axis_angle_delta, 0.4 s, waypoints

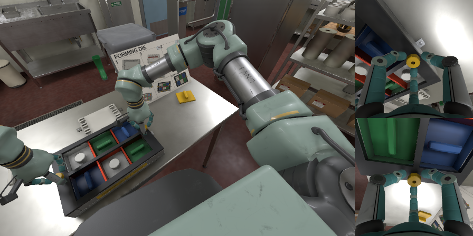R 499 -68 80, 0 -1 -100, 99 -16 0, 38, tips 0 -27 147, 23 13 146, -23 13 147. L 429 268 80, 0 -1 -100, -8 100 0, 38, tips 0 27 147, 23 -14 146, -23 -13 147. Base. Head -27 50. Camera 96 -33 595, 57 -29 -77, -45 -89 0

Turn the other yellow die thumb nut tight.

right position: 0.0 0.0 0.0; rotation: -0.07 0.04 1.00 1.1; gripper: 3.2; thumb: 0.0 0.5 0.0; index: -0.4 -0.2 0.0; middle: 0.5 -0.2 0.0
left position: -0.1 0.0 0.0; rotation: -0.06 0.06 1.00 1.0; gripper: 3.2; thumb: 0.0 -0.5 0.0; index: -0.4 0.2 0.0; middle: 0.5 0.3 0.0
base: 0.0 0.0 0.0
head: 0.1 0.0
